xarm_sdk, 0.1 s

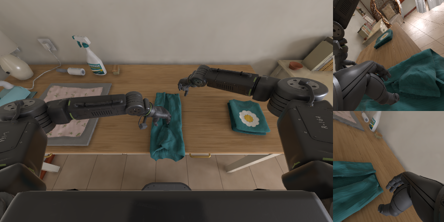R 627 -97 896, 0 0 -100, 89 46 0, 40, tips 13 13 104, 17 66 105, 3 66 105, -11 66 102, -23 67 92. L 424 22 884, -1 0 -100, -33 94 0, 42, tips 13 -13 105, 18 -67 106, 4 -67 106, -10 -67 102, -23 -69 92. Base. Head 0 54. Camera 127 0 1403, 58 0 -81, 0 -100 0
right.set_servo_cartesian([627.0, -97.1, 895.9, 179.9, 0.0, 117.1])
right.set_gripper_position(422)
right.move_thumb(12.6, 13.1, 104.5)
right.move_index(17.3, 65.5, 105.0)
right.move_middle(3.1, 65.9, 105.1)
right.move_ring(-10.6, 66.0, 102.3)
right.move_little(-23.3, 67.3, 91.8)
left.set_servo_cartesian([424.3, 22.2, 883.8, 179.9, -0.3, -160.7])
left.set_gripper_position(440)
left.move_thumb(12.9, -12.5, 104.9)
left.move_index(17.9, -66.9, 105.8)
left.move_middle(3.8, -66.9, 105.5)
left.move_ring(-10.2, -67.2, 102.3)
left.move_little(-23.3, -68.7, 91.6)
base.move(0.0, 0.0, 0.0)
head.move(-0.1, 54.4)

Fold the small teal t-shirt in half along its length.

right.set_servo_cartesian([638.4, -86.0, 890.1, 179.9, 0.0, 116.1])
right.set_gripper_position(423)
right.move_thumb(12.7, 12.9, 104.5)
right.move_index(17.2, 65.6, 105.0)
right.move_little(-22.5, 67.3, 91.6)
left.set_servo_cartesian([479.5, 35.2, 887.1, 179.8, -0.4, -149.7])
left.set_gripper_position(386)
left.move_thumb(12.9, -12.5, 103.9)
left.move_index(17.9, -64.9, 105.8)
left.move_middle(3.8, -65.9, 105.5)
left.move_ring(-10.2, -66.2, 102.3)
left.move_little(-23.5, -68.3, 91.5)
